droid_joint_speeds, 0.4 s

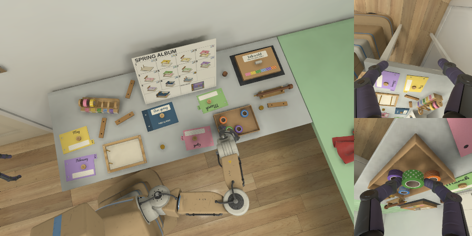R joints 64 127 -74 110 -55 -10 48, 171 -734 57, 27 -45 -85, 86 50 1, 36, tips 0 -27 146, 0 26 146. L joints 127 30 -124 71 -74 42 -44, 485 293 127, 3 -23 -97, 100 10 1, 94, tips 0 56 146, 0 -55 147. Torso joints 387. Base. Camera 95 -374 1264, 21 -12 -97, -46 -89 1

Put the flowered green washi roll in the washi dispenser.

[0.01, 0.06, 0.06, 0.10, -0.07, 0.07, 0.12, 0.83, 0.000, 0.000, 0.000, 0.000, 0.000, 0.000, 0.00, 0.00, 0.00, 0.00, 0.00, 0.00, 0.00, 0.25, 0.000, 0.000, 0.000, 0.000, 0.000, 0.000, 0.000, 0.000, 0.000, 0.000]
